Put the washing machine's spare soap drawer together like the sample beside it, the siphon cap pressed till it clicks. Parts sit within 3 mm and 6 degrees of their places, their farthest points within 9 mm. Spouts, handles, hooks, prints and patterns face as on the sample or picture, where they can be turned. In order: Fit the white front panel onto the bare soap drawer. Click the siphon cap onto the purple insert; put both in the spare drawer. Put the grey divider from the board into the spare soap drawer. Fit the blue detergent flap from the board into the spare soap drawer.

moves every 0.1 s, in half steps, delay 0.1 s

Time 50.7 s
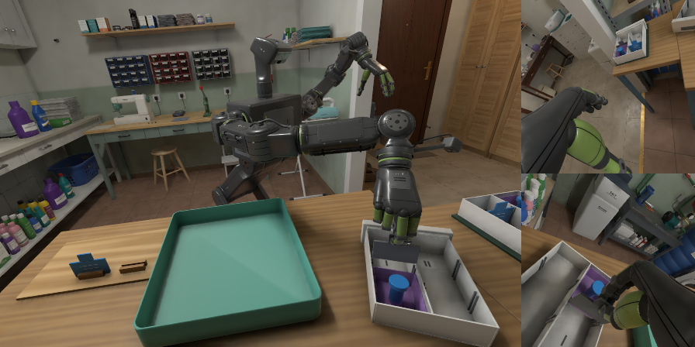C524 R562585347498600497473497404000t515539624i523553625m507552626r489543556l478542551e497546400 L611537508500600500436500577096t515512623i521394624m504394625r487393622l472396602e595524595

R497508501497498501500
R498510499
R496508498
R497508501t500515494i499493498m498491495
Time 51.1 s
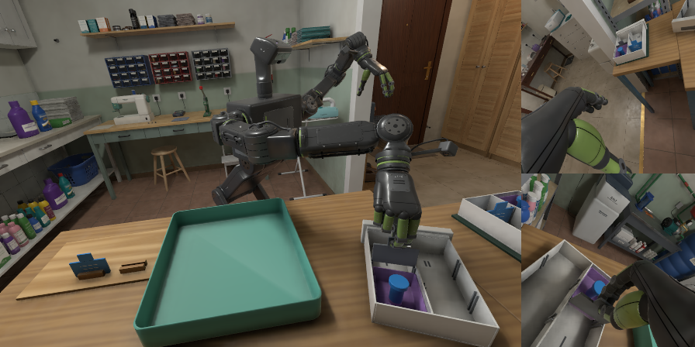C524 R562587347497600495475494403000t515539624i523553625m507552626r489543556l478542551e496548399 L611537509500600500436500577096t515512623i521394624m504394625r487393622l472396602e595524595

R497512501
R497512501
R496512500
R496514500
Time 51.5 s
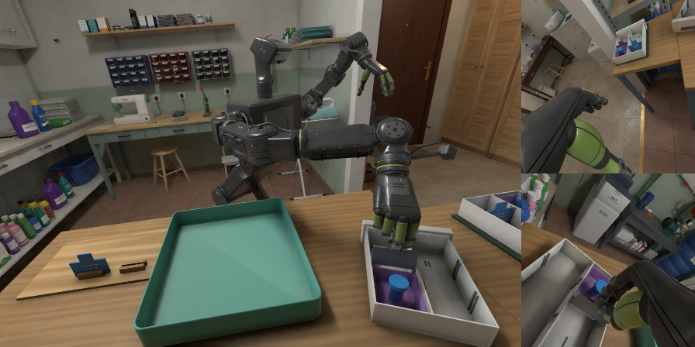C524 R562589347497600494475494403000t515539624i524553626m505552625r489543556l478542551e496549399 L611537509500600500436500577096t515512623i521394624m504394625r487393622l472396602e595524595

R496514500
R496514500
R496514500
R496514500
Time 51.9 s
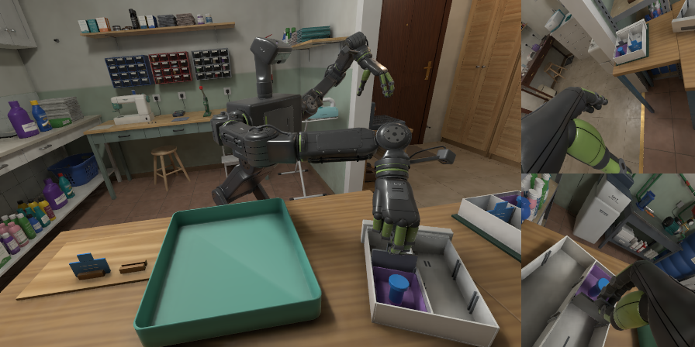C524 R562592347497600494476494403000t515539624i524553626m505552625r489543556l478542551e496550399 L611537509500600500436500577096t515512623i521394624m504394625r487393622l472396602e595524595

R496512500
R496512500
R496514500
R496514500
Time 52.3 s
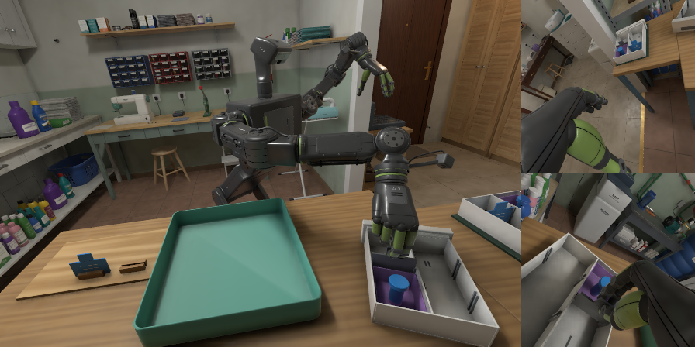C524 R562594347497600494476494403000t515539624i524553626m505552625r489543556l478542551e496551399 L611537509500600500436500577096t515512623i521394624m504394625r487393622l472396602e595524595

R496514500
R496514500
R496514500
R496514500
